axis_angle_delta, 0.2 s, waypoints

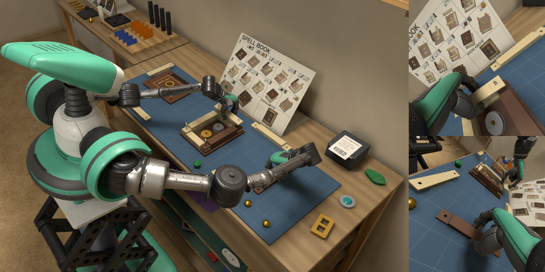R 567 -353 26, 0 0 -100, 1 100 0, 26, tips 15 26 124, 24 67 125, 6 67 125, -9 40 64, -21 39 58. L 634 -13 63, -1 3 -100, -100 0 1, 25, tips 16 -27 124, 23 -67 125, 6 -67 125, -10 -40 63, -21 -39 57. Base. Camera -193 -859 1081, 46 56 -70, 77 -63 0

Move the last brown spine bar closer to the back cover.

right position: 0.0 0.0 0.0; gripper: 2.4; thumb: 0.0 0.2 0.0; index: 0.0 0.0 -0.1; middle: 0.0 0.0 -0.1; ring: 0.0 0.0 0.0; little: -0.1 0.0 0.1
left position: 0.1 0.0 -0.3; rotation: 0.97 -0.23 -0.02 1.2; gripper: 2.2; thumb: 0.0 -0.2 0.0; index: 0.0 0.1 0.0; middle: 0.0 0.0 0.0; ring: 0.0 0.0 0.0; little: 0.0 0.0 0.0
base: 0.0 0.0 0.0
